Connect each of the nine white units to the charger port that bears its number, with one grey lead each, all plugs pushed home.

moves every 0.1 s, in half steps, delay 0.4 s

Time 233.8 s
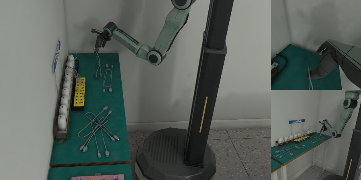C534 R443759760465594497494501600073t521493649i519620650m508552589r487548580e543730693

R500506502
hold
hold
hold
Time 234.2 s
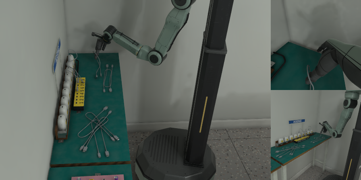C534 R443764761465593497494501600082t519487647i520624648m508552589r487548580e544730693

R500470488
R503438477
R503424477
R502424484
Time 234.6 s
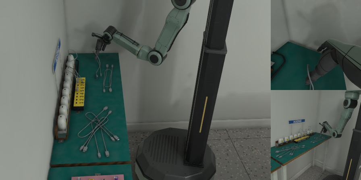C534 R443764761465593498494501600082t520487647i520625648m508552589r487548580e544730693

R499440490
R497460496
R500480498
hold
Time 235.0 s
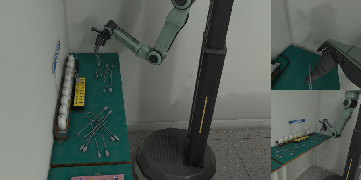C534 R444747756464593498495500600082t520487647i520625648m508552589r487548580e542730693

hold
hold
hold
hold
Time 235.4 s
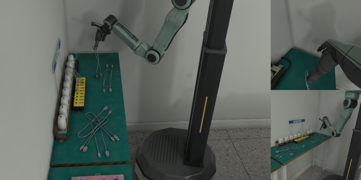C534 R443743756465593498494500600082t520487647i520625648m508552589r487548580e540729694

hold
hold
hold
hold
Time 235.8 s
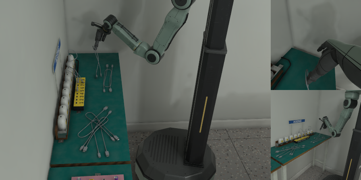C534 R443743756465593498494501600082t520487647i520625648m508552589r487548580e540729694

hold
hold
hold
hold
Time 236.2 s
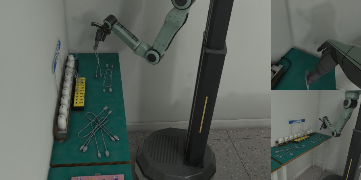C534 R443743756465593498494501600082t520487647i520625648m508552589r487548580e539729694

hold
hold
hold
R499484496
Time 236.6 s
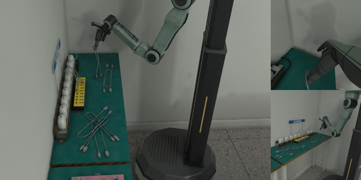C534 R443743756465593498494500600082t520487647i520625648m508552589r487548580e539729694

R501468492
R500454488
R502448484
R502448484
